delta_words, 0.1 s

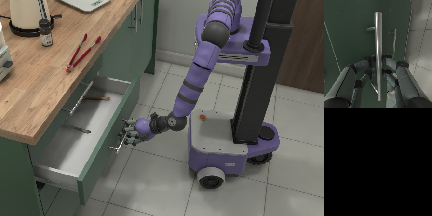R -83 1145 1105, -79 57 22, 55 82 -16, 0, tips 18 -6 145, 18 5 147, -18 7 147, -18 -6 147. Camera 1178, 4 67 74, 100 -6 0

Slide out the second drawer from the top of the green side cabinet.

R right 51 near 15 tipaway 0t500510494i500478487m500478487r500520487
